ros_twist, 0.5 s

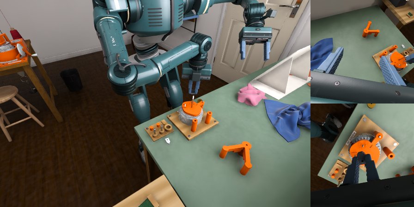R 328 0 160, -1 1 -100, 68 74 0, 15. L 416 236 286, 58 -51 -64, -65 -76 1, 79. Base. Camera 716 -427 570, -65 39 -65, 53 85 -3

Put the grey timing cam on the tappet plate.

right_twist: {linear: {x: -0.013, y: 0.008, z: -0.074}, angular: {x: 0.01, y: 0.01, z: 0.04}}
right_gripper: {position: 0.000}
left_twist: {linear: {x: 0.000, y: 0.000, z: 0.000}, angular: {x: 0.00, y: 0.00, z: 0.00}}
left_gripper: {position: 0.079}
cmd_vel: {linear: {x: 0.000, y: 0.000}, angular: {z: 0.000}}
